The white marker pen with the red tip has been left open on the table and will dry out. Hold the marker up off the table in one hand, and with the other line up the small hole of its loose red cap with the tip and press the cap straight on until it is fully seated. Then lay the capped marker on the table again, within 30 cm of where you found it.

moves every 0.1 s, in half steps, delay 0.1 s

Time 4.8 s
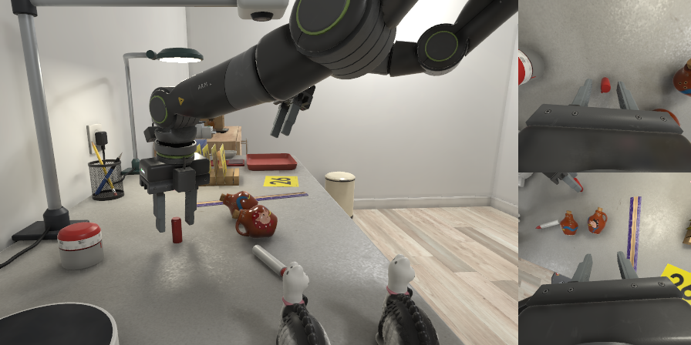C513 R512519450465587466459519589046e598473436 L461555396489598514579500561045e524478347

L504496501500500500460
hold
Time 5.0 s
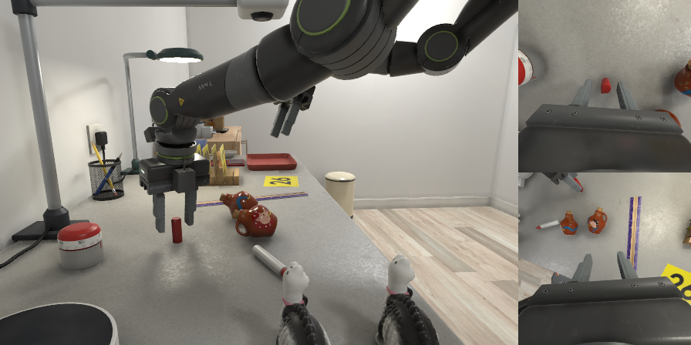C513 R512519450465587466459519589046e598473436 L461555396489598514580500561045e524478347

L504496499
L504496499500500500466
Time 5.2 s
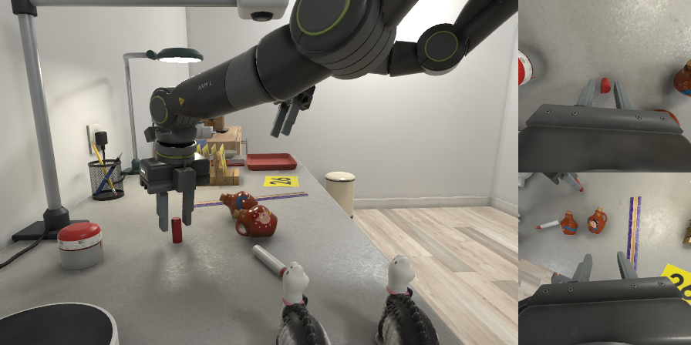C513 R512519450465587466459519589046e598473436 L461555396489598514580500561020e524478347

hold
hold
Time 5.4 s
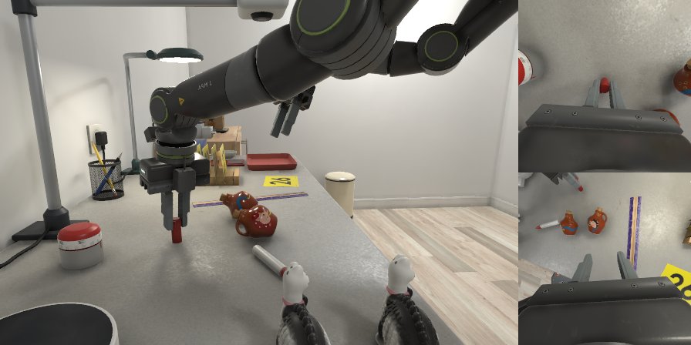C513 R512519450465587466459519589046e598473436 L461555396489598514580500561017e524478347

hold
R504498499499496503500 L504490499
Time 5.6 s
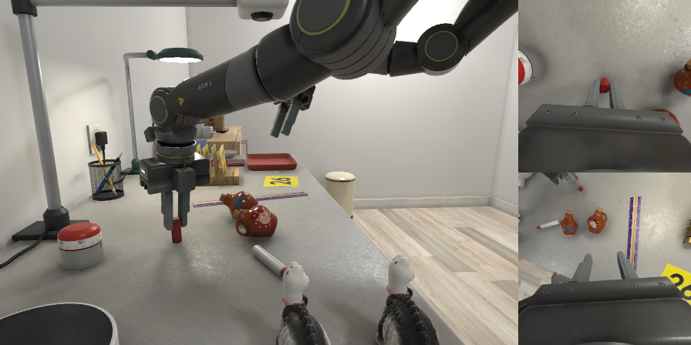C513 R512519450465587466459519589046e598473436 L461555396490598514580500561017e524478347

R503496497500490506500 L504480499
R505496496499484511500 L504462499
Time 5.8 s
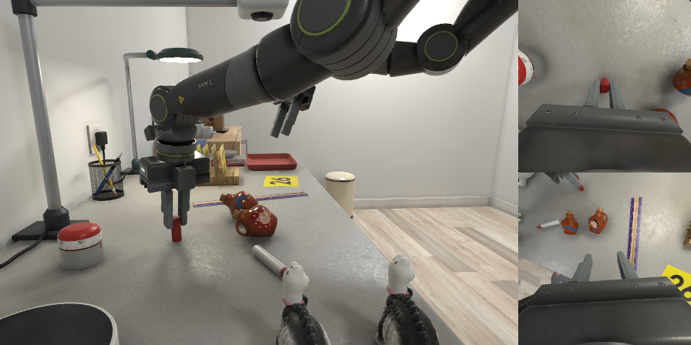C513 R512519449464586464456518588046e598473437 L461553396489598514579500561017e524479346

R506496494498480513500 L504442499
R508496491499474517500 L508422498
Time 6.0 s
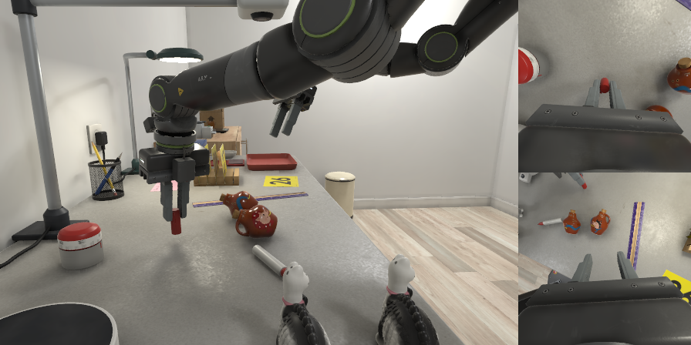C513 R512519449463584461448516584046e599473437 L461547396489598514579500561017e525480344

R510494491500472519500 L514414498503500501500
R510494491498472521500 L530428503509504501500
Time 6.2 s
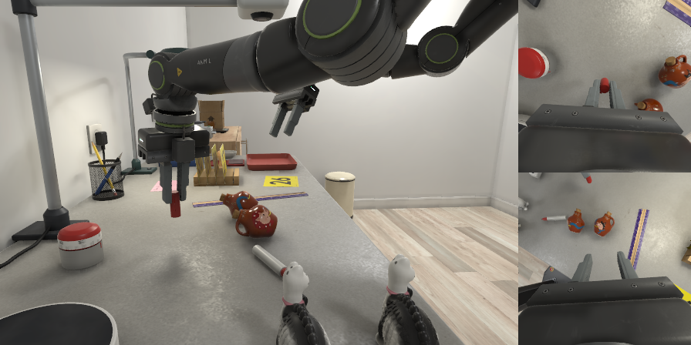C513 R513518448461581457438512578046e600474438 L462538396488598515579500561017e526481340

R511494488498470521500 L550446512516506504500
R514494485500470519500 L571466526522508504500
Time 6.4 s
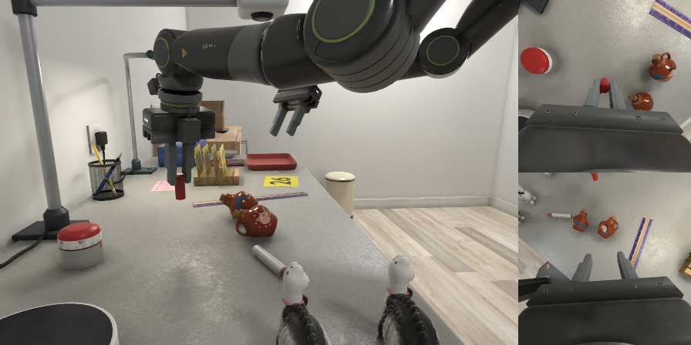C513 R514518447460578452429507570046e601475439 L467531397487597521581498559017e529484336

R514492485500472519500 L588482535526512504500
R514492485498472521500 L597488543530514503500
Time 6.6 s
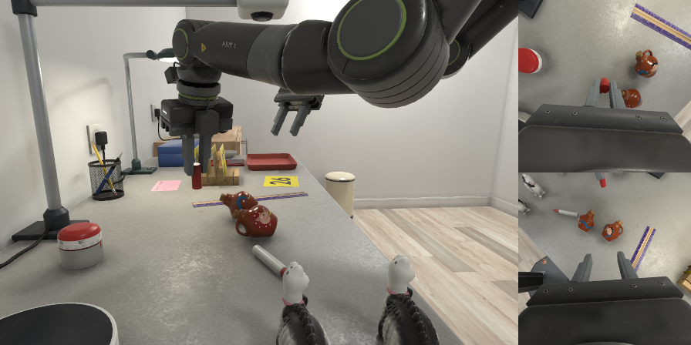C513 R515517445460575447421502562046e602475439 L476529400487594531583494555017e536489333

R516492483498472521500 L599486549532514503500
R517492482498472521500 L596484552534514502500
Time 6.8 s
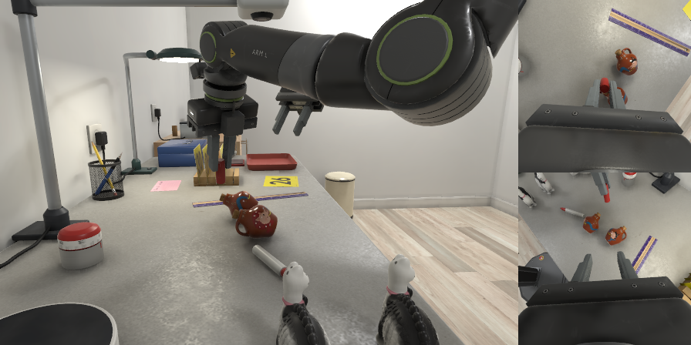C513 R516517443460571442415495553046e603476439 L487528406488590543586488549017e544493331

R519492480498472521500 L594480555534514502500
R519492480498474520500 L591474558534514502500
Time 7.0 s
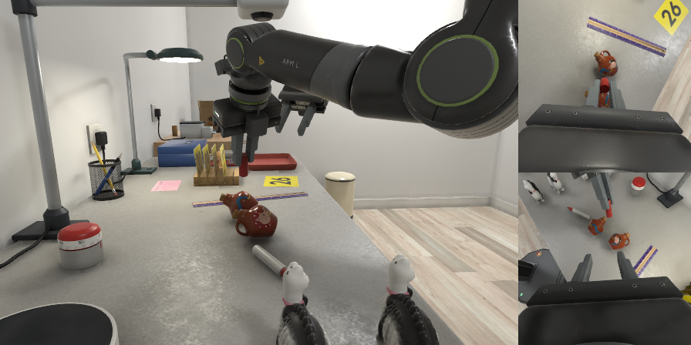C513 R519516440461567437410486541046e604477439 L500525413490581557589482541017e553496330

R519492480498474520500 L587472559532512503500
R516492485499480517500 L576470556530508501500
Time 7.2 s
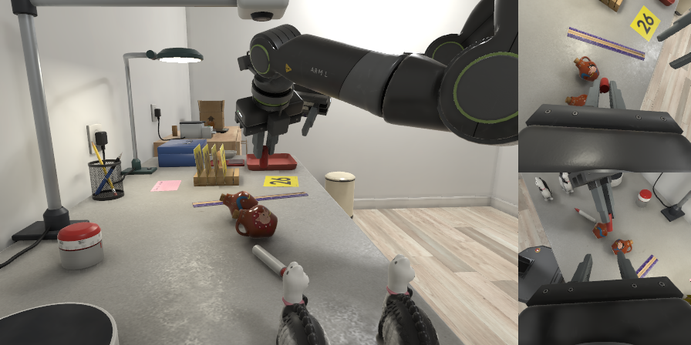C513 R520515439462564433408481534046e605478439 L507523418492576565591479536017e562498332

R514494490497486511500 L564470551528506502500
R508496493498492507500 L545476538521506502500
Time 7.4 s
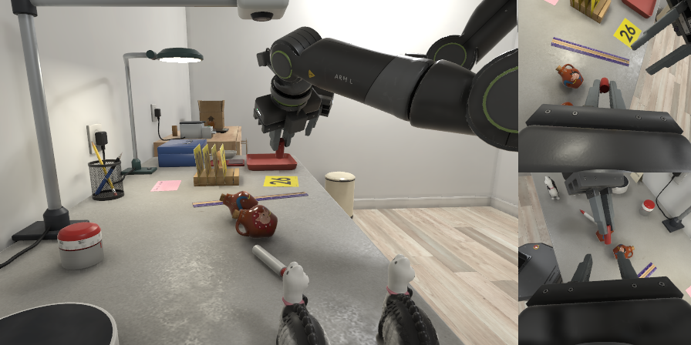C513 R521514438463562430407477528046e606478439 L515519425493567574592475531017e570499335

R505498496501496502500 L528484523513504502500
R503498497 L514492510
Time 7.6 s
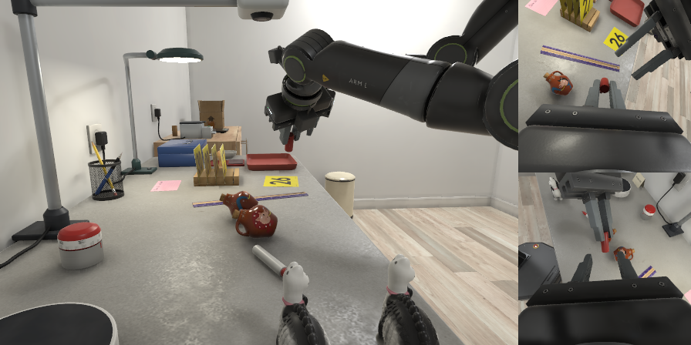C513 R522514437464562430407476527046e606478439 L518517427493564577592475529017e573499336

R501498497500500500500 L506498500502500499500
hold
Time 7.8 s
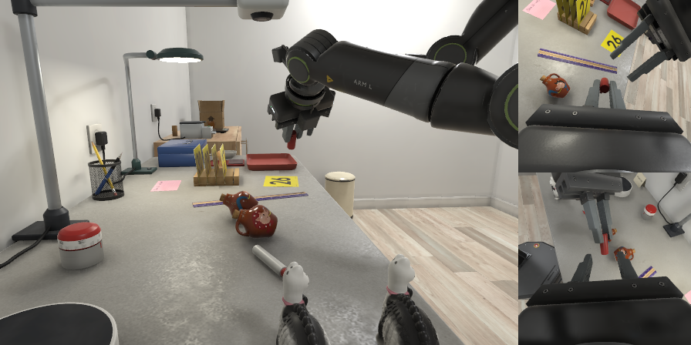C513 R521514437464562430407476527046e605478439 L518518427494563577592474529017e574499336

hold
L502498499
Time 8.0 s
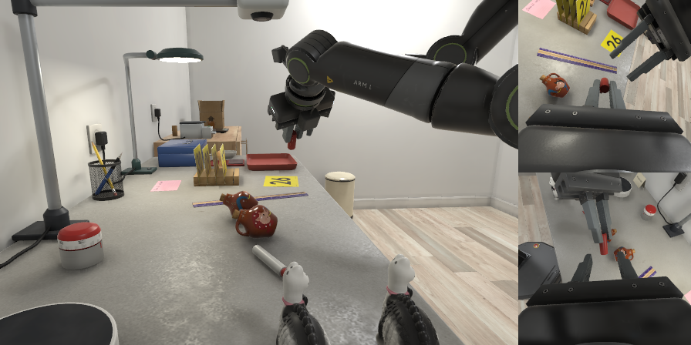C513 R521514437464562430407476527046e606478439 L518517427494563577592474529017e574499336

hold
R501502496
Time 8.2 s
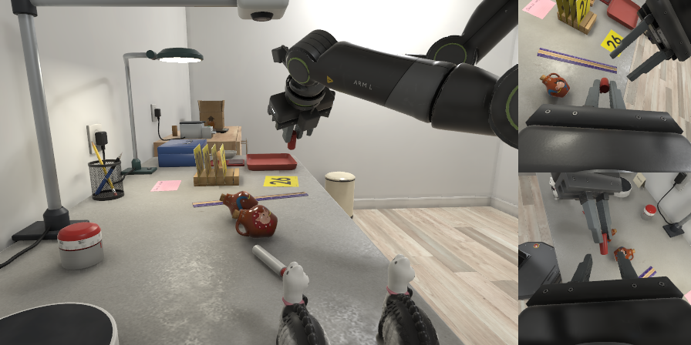C513 R521514437464562430407476528046e606478439 L518517427494563577592474529017e574499336

R498508488
R492514475
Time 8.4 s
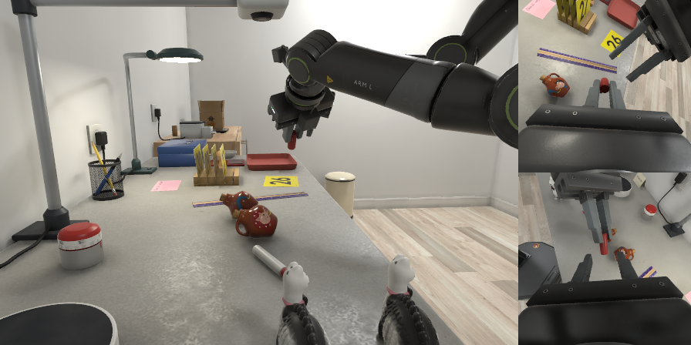C513 R521516436464562430407476528046e605478439 L518517427494563577592474529017e574499336

R487524464
R486528462502500499500
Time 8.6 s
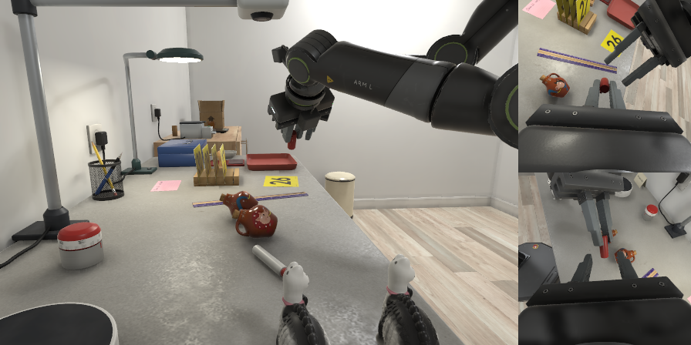C513 R519519431464562430407476527046e604478436 L518517427494563577592474529017e574499336

R488524468
R493518477
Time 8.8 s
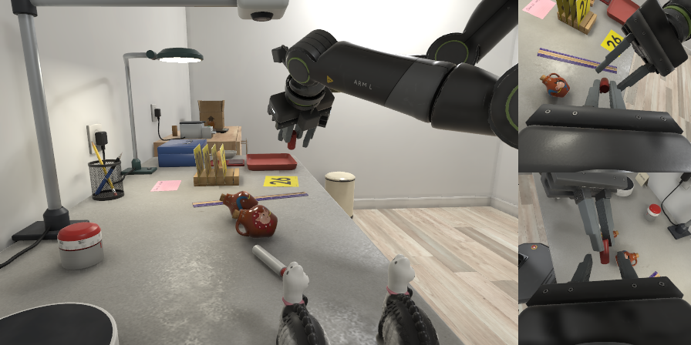C513 R518521429464562430407476527046e603478434 L518517427494563577592474529017e574499336

R498510486
R500504492
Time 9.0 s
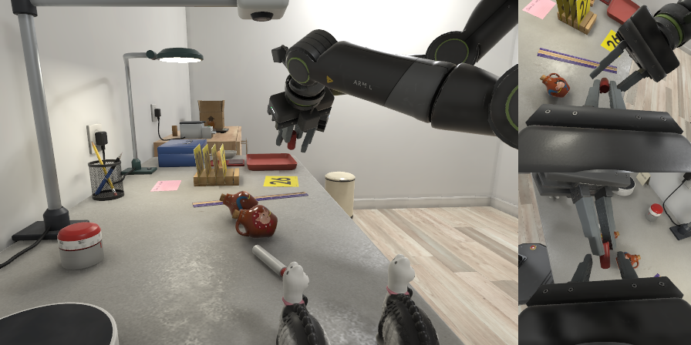C513 R517523427464562431407476527046e602477433 L518517427494563577592474529017e574499336

hold
hold
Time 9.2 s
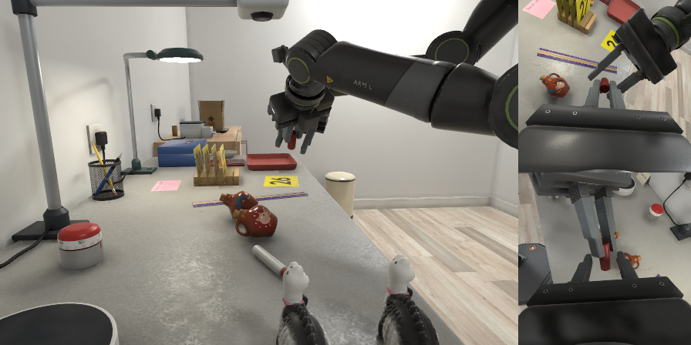C513 R517523427464562431407476527046e602477433 L518517427494563577592474529017e574499336

R503496501500500500460
R503498501500500500460
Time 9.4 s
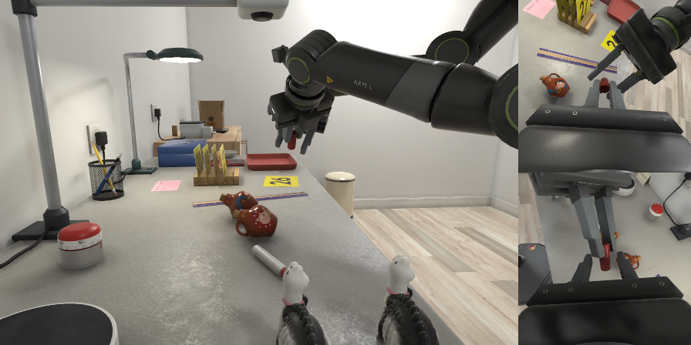C513 R517523427464562431407476527046e602477433 L518517427494563577592474529017e574499336

R504498499500500500460
hold
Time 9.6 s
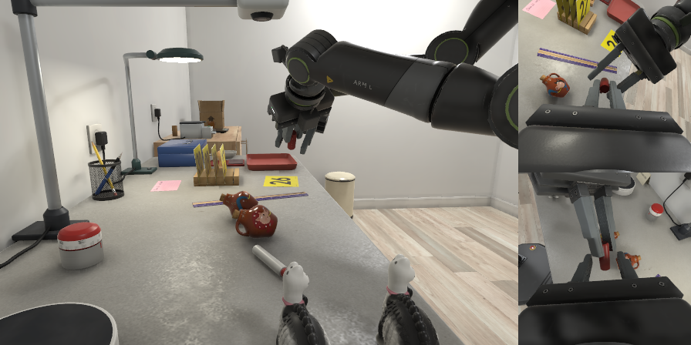C513 R517523427464562431407477527039e602477433 L518517427494563577592474529017e574499336

hold
R502498499500500500468
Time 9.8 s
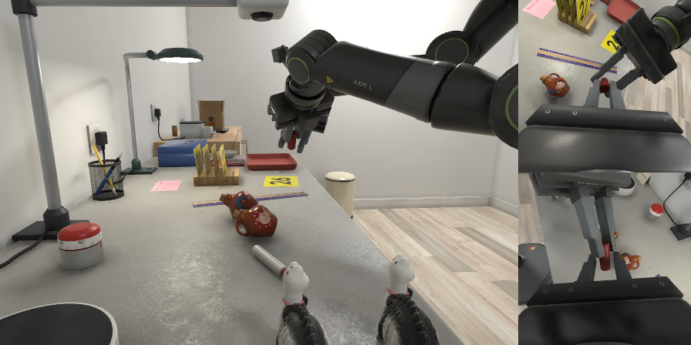C513 R517523427464562431407476527018e602477433 L518517427494563577592474529017e574499336

hold
hold
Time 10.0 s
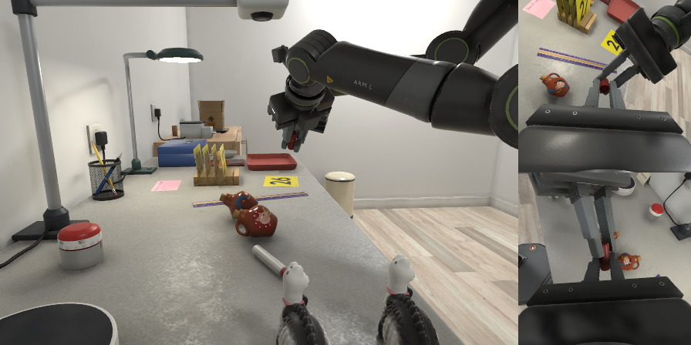C513 R517523427464562431407477527016e602477433 L518518427494563577592474529017e574499336

L502498499500500500528
hold
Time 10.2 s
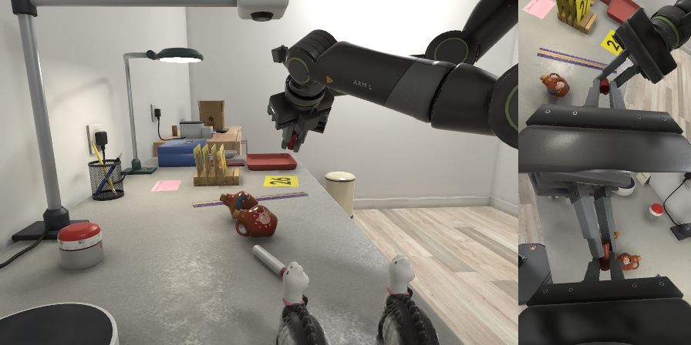C513 R517523427464562431407477527016e602477433 L518518427494563577592474529017e574499336

hold
hold
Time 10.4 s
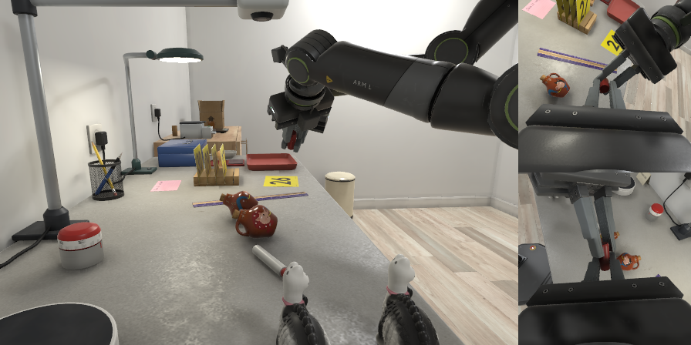C513 R517523427464562431407477527016e602477433 L518517427494563577592474529017e574499336

hold
R504498499
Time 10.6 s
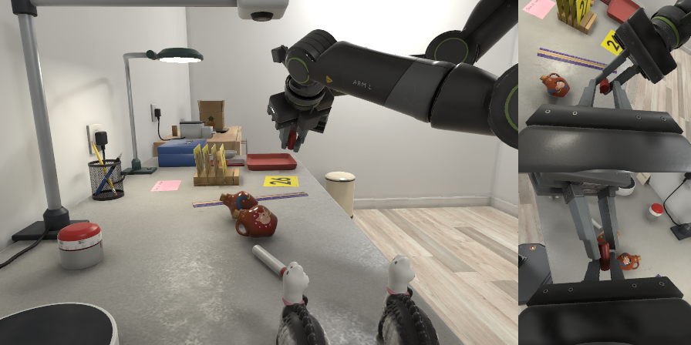C513 R517523427464562431407477527016e602477433 L518517427494563577592474529045e573499336

hold
hold
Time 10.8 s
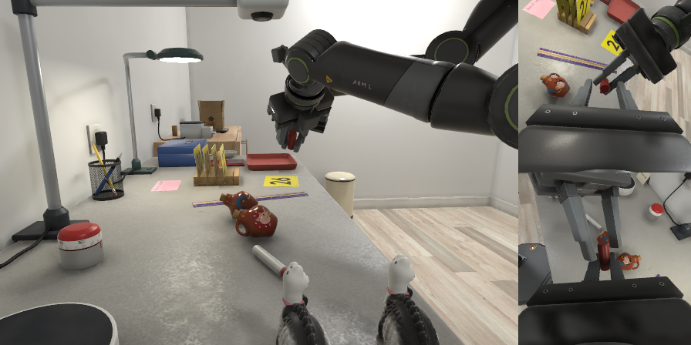C513 R517523427464562431407477527016e602477433 L518517427494563577592474529045e573499336

hold
L503492491
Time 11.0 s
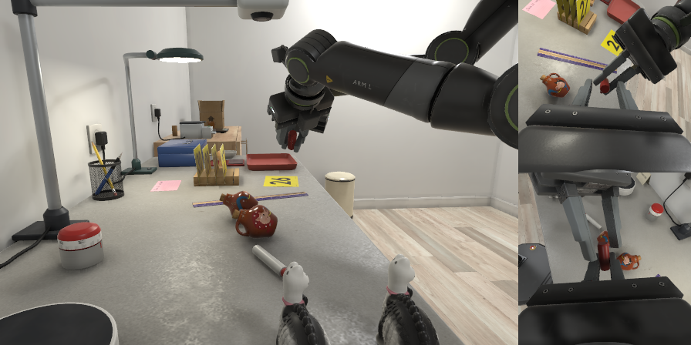C513 R517523427464562431407477527016e602477433 L518517427494563577592474529045e573499336

L504486480
L502486466494500500500
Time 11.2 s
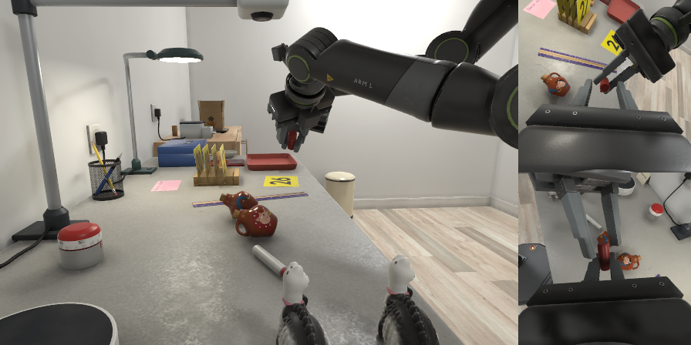C513 R517523427464562431407477527016e602477433 L518516424494564577592474529045e574499334

L498492454487500500500
L495508445480498498500
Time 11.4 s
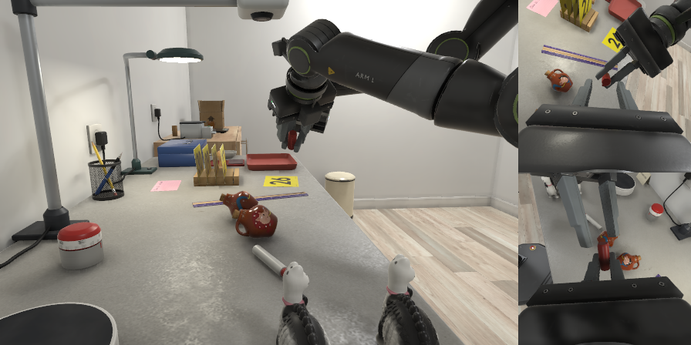C513 R517523427464562431407477527016e602477433 L517515420494567574592476530045e572499331

L492522440474498498500
L487532437470498497500
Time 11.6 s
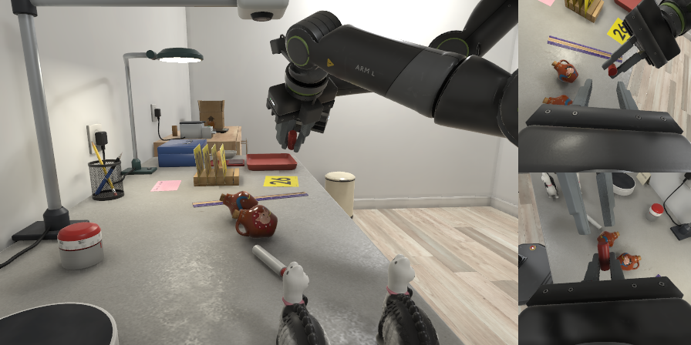C513 R517523427464562431407477527016e602477433 L516518413494574567592478533045e570499328

R504498501501500502500 L487538437467498495500
R511496501500496506500 L484538436465496496500
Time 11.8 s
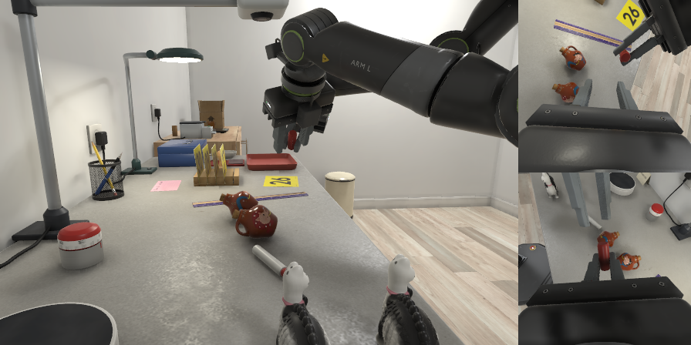C513 R517523427464562431407476527016e602477433 L514522406495582557591480536045e568499326

R516494499499492511500 L484536434466496498500
R525490499501488516500 L486534433466496498500
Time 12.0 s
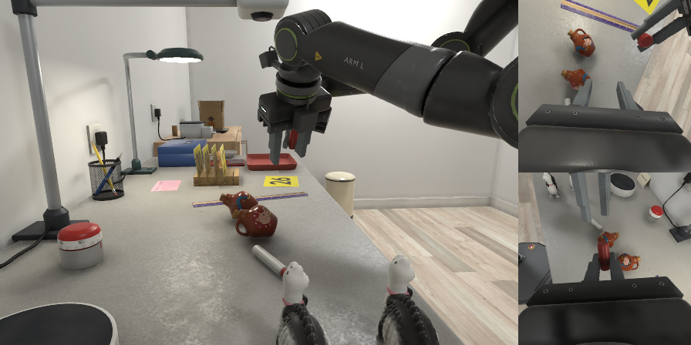C513 R518523427463561430407473525016e604479433 L512526399495589546590485540045e565499324

R531486499502484520500 L485532431465496496500
R537486499501482525500 L484530429465496496500
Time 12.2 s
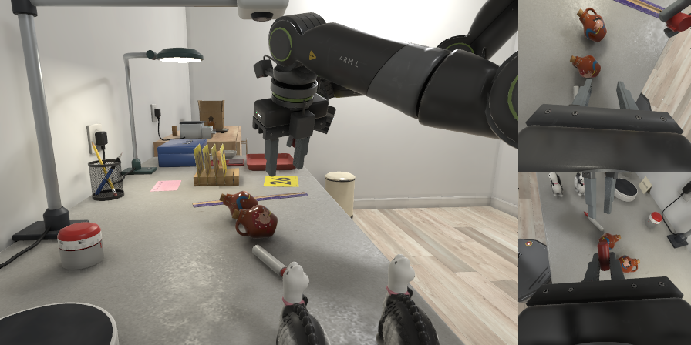C513 R521521427463559428408465519016e606481432 L510530391495594534589489543045e563498322

R540486500502480527500 L484528428465498496500
R542486500503480529500 L487524431467498495500
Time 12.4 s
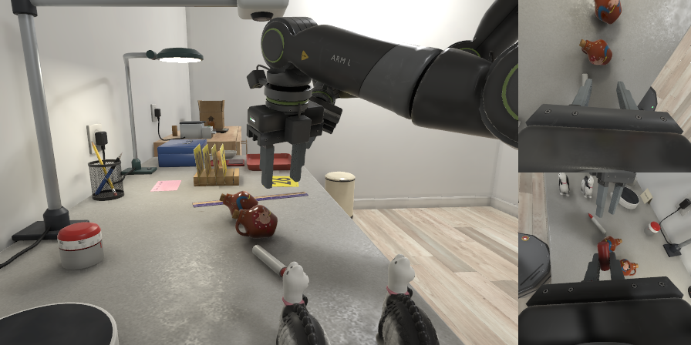C513 R525520427462556426411456512016e610483431 L508534383497598521589493545045e560498321

R541486498503480529500 L488520435469496495500
R545486497503480529500 L492514446476498497500
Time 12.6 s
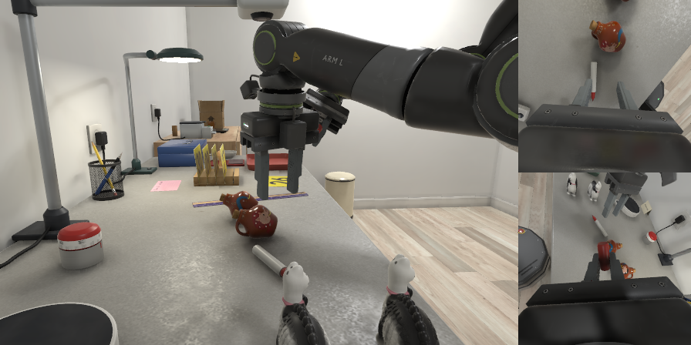C513 R530519427462552424416446504016e614486431 L507536376499600509588497547045e558497319

R545486497504482528500 L494508462482498497500
R546486494504482528500 L499504477489498499500
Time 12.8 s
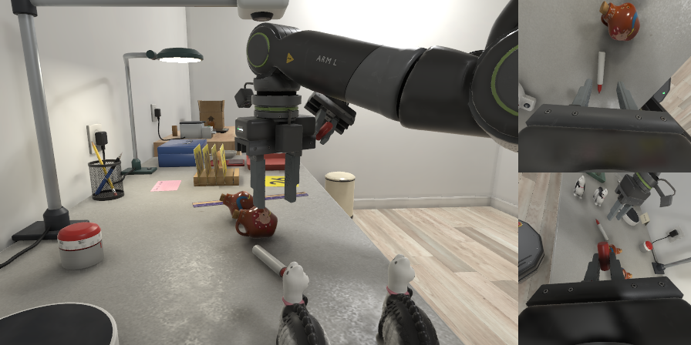C513 R536517426462549422424435496016e617488429 L505538370500600501588500548045e557497319

R546484494504482528500 L501500489494500500500
R542486495505482524500
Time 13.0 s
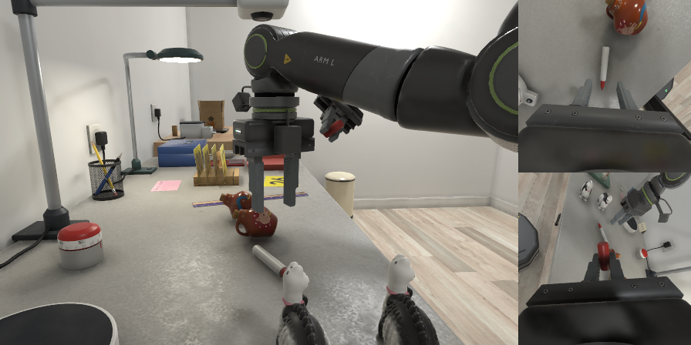C513 R539516426462547421430429491016e621490428 L506538370500600500588500548045e556497318

R538488494505484522500
R528492496503490516500
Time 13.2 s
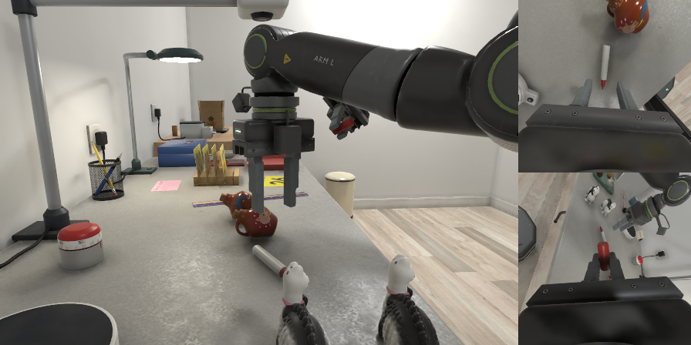C513 R543514425463546419437424485016e624492427 L505538370500600499588500548045e556497319

R518496498501494510500
R510496499
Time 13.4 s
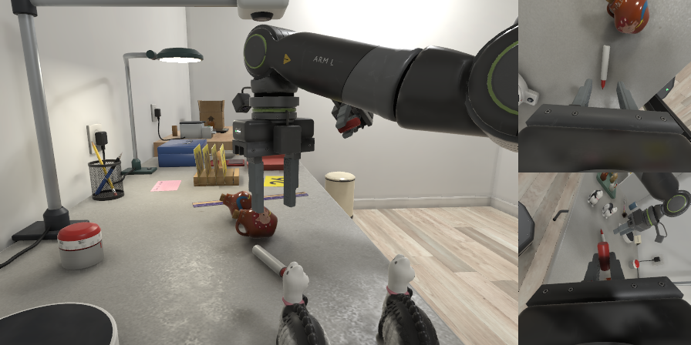C513 R546514425463545419441421483016e625492427 L505538370500600499588500548045e556497319

hold
hold
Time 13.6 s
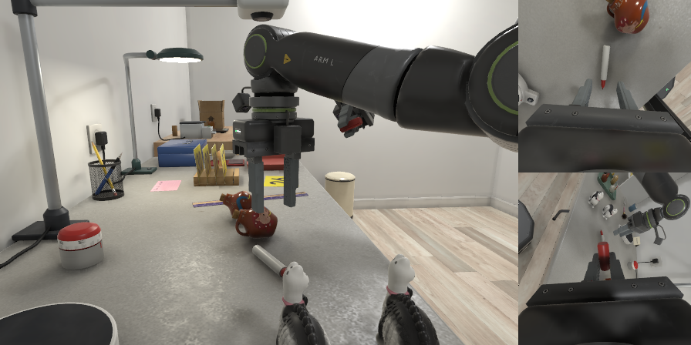C513 R546514425463545419441421483016e625492427 L505538370500600499588500548045e556497319

hold
hold
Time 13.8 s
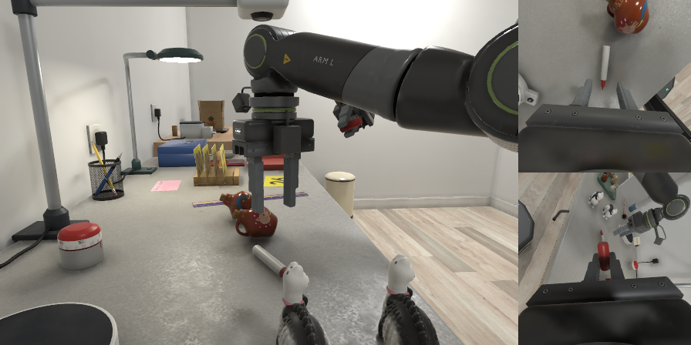C513 R546514425463545418441421483016e625492427 L505538370500600500588500548045e556497319

hold
R503500501
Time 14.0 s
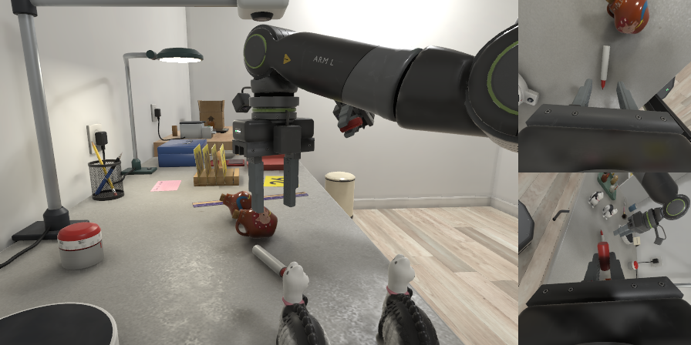C513 R546514425463545418441421483016e625492427 L505538370500600500588500548045e556497319

hold
hold
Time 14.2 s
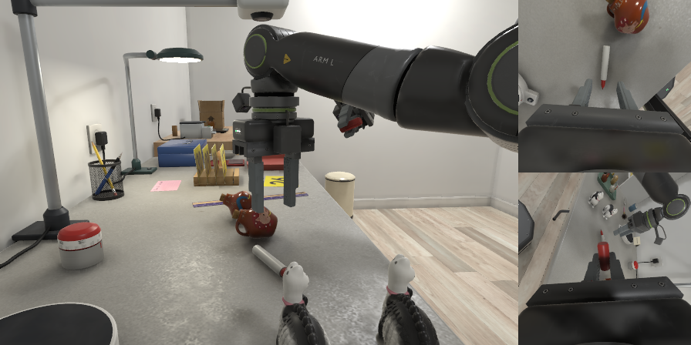C513 R546514425463545418441421483016e625492427 L505538370500600500588500548045e556497319

R502498499
hold
